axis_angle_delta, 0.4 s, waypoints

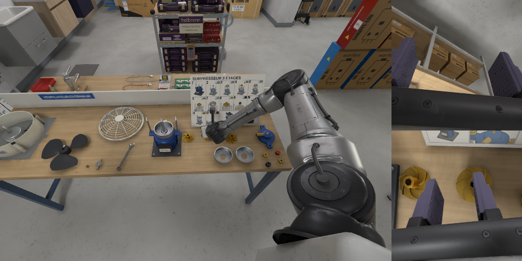R 401 -589 99, 48 -53 -70, -74 -67 0, 40. L 580 193 589, 1 -2 -100, -56 -83 1, 94. Base. Head -62 52. Camera 195 -66 806, 29 -54 -79, -88 -47 0

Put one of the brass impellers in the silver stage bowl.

right position: -1.4 -2.6 -2.4; rotation: -0.06 -0.05 -1.00 2.2
left position: 0.0 0.0 0.0
base: 0.0 0.0 0.0
